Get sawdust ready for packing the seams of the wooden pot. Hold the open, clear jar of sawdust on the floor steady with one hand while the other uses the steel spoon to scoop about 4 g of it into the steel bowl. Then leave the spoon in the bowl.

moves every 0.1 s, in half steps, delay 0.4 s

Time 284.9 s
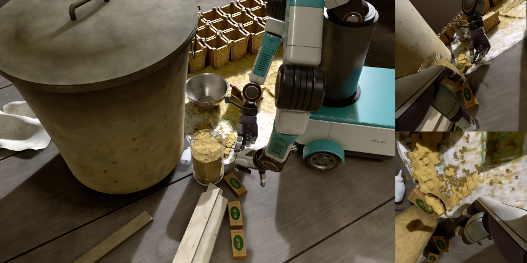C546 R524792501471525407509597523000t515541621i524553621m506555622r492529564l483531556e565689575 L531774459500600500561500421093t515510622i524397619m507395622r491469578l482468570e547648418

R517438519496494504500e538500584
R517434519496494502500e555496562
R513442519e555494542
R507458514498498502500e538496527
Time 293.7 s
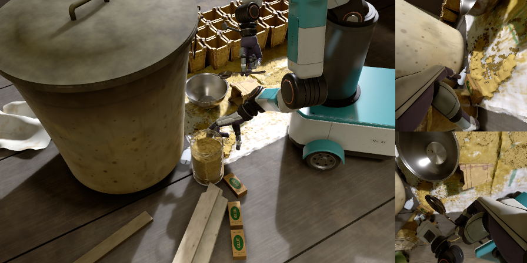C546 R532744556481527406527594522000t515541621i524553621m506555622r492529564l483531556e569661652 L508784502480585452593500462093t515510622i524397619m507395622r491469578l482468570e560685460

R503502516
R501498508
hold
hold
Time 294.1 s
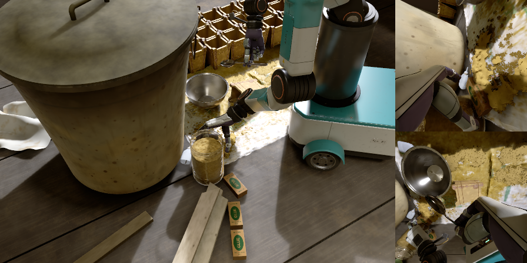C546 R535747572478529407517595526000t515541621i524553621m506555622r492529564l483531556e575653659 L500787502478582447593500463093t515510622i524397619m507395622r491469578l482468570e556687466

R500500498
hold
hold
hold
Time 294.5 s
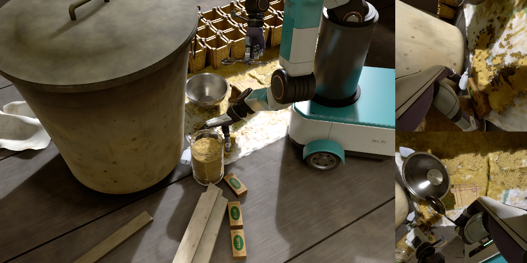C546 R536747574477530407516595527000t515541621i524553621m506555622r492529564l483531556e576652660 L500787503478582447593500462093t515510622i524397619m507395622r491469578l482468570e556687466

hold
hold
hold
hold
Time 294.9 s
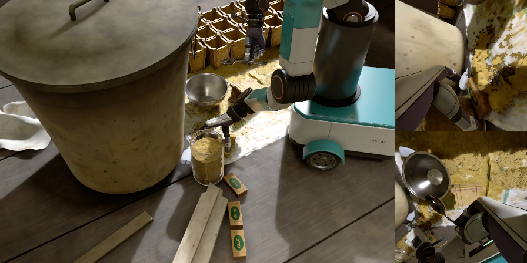C546 R536747574477530407516595527000t515541621i524553621m506555622r492529564l483531556e576652660 L500787503478582447593500462093t515510622i524397619m507395622r491469578l482468570e556687466

L500500498500502500500
L498506496504506498500
L495516492506510498500
L497522492504510498500
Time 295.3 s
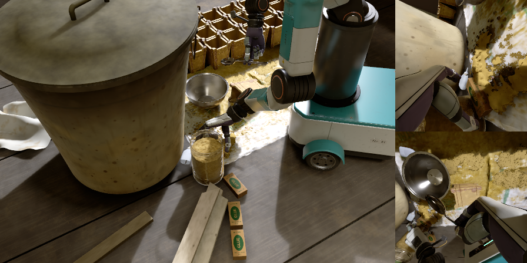C546 R536747574477530407516595527000t515541621i524553621m506555622r492529564l483531556e576652660 L500787503478582447593500462093t515510622i524397619m507395622r491469578l482468570e556687466

L499524492502508498500
L498524496
L498524498
L500522498
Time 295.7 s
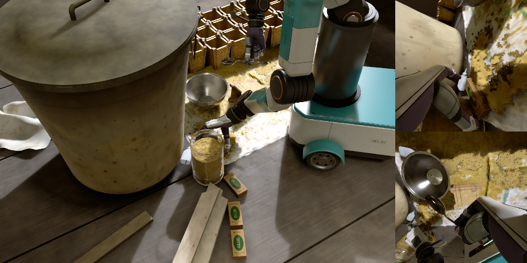C546 R536747574477530408516595527000t515541621i524553621m506555622r492529564l483531556e577652660 L500788502477583449591500459093t515510622i524397619m507395622r491469578l482468570e555687465

L500520496
L500512500
hold
hold
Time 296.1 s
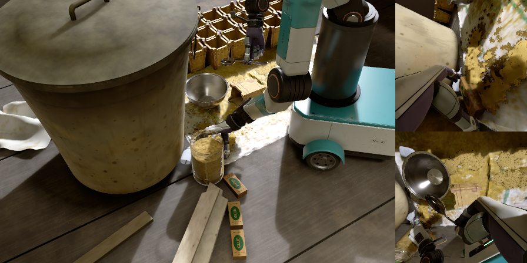C546 R535747574477530407516595527000t515541621i524553621m506555622r492529564l483531556e576652660 L499795501476584451589500455093t515510622i524397619m507395622r491469578l482468570e553688468

hold
hold
hold
L498500502
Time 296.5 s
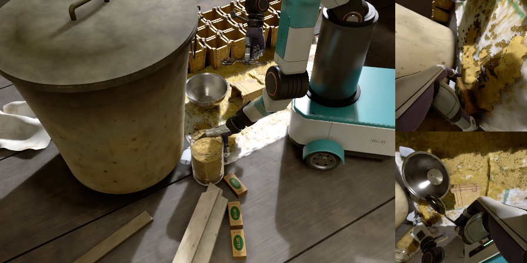C546 R536747574477530407516595527000t515541621i524553621m506555622r492529564l483531556e576652660 L499798501476584451589500455093t515510622i524397619m507395622r491469578l482468570e553688471

hold
hold
hold
hold
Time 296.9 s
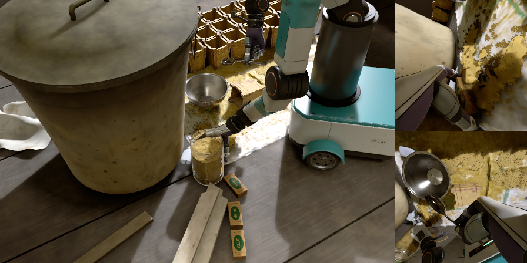C546 R536747574477530407516595527000t515541621i524553621m506555622r492529564l483531556e576652660 L499798501476584451589500455093t515510622i524397619m507395622r491469578l482468570e553688471

hold
hold
hold
Lt500498500i500501501m500503501
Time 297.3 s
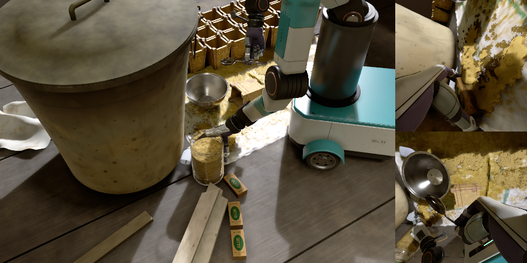C546 R536747574477530407516595527000t515541621i524553621m506555622r492529564l483531556e576652660 L499798501476584451589500455093t515510622i524397619m507395622r491469578l482468570e552688471

Lt500495500i500504502m500506501
Lt500492500i500507502m500506500
Lt500501500i500499500
Lt500502500m500504500
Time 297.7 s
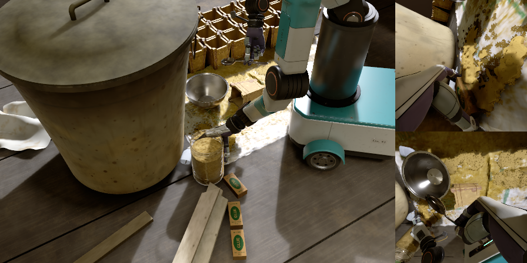C546 R536747574477530407516595527000t515541621i524553621m506555622r492529564l483531556e576652659 L499798501476584451590500455093t515510622i524397619m507395622r491469578l482468570e553688471

Lt500499500m499500500
L500498500t500492501i500502501m500502500r500500499
Lt500488502i499505502m500504501r500501496l501501497
Ll502501496
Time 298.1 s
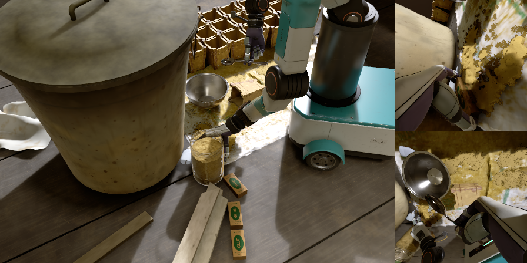C546 R536747574477530407516595527000t515541621i524553621m506555622r492529564l483531556e576652660 L499798501476584451589500455093t515507622i524398619m507401623r491469578l482468570e553688471

Lt501490501i500506502m500504500r500501496
Lr500501496l502500496
R500498500 Lr500501496l501501496
Lm500502500r500501496l501501496
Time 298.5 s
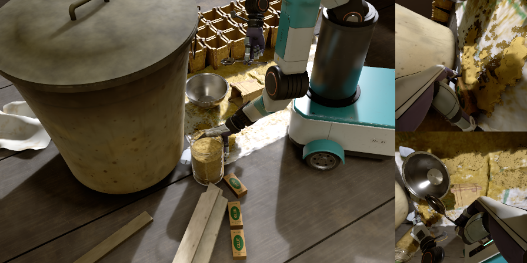C546 R536747574477530407516595527000t515541621i524553621m506555622r492529564l483531556e576652660 L499798501476584451589500455092t515506622i524396619m506403623r491469577l482468569e553688471

Li499504501r500501496l501501496
Lr500501496
Rt503512495i499495498m500495497 Lr500501496l500500498
Lr500501496
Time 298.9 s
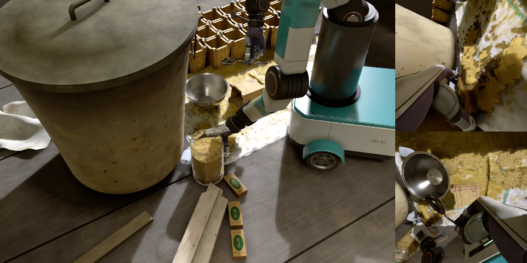C546 R536747574477530408516595527000t515541621i524553621m506555622r492529564l483531556e577652660 L499798501476584451589500455090t515506622i524398620m506405623r492470573l484469563e553688471

hold
Ri498492497m499496498 Lm500503500r500500496l500499499
hold
hold
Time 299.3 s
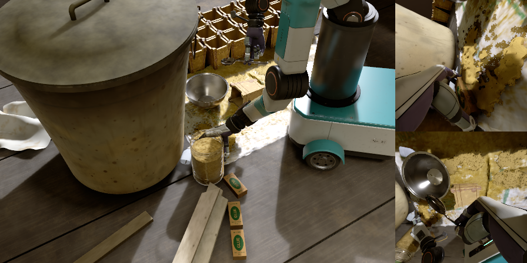C546 R536747574477530407516595527000t516541621i524554621m507555622r492529564l483531556e576652660 L499798501476584451589500455090t515506622i524398620m506404623r492471569l484470559e553688471

hold
hold
hold
hold
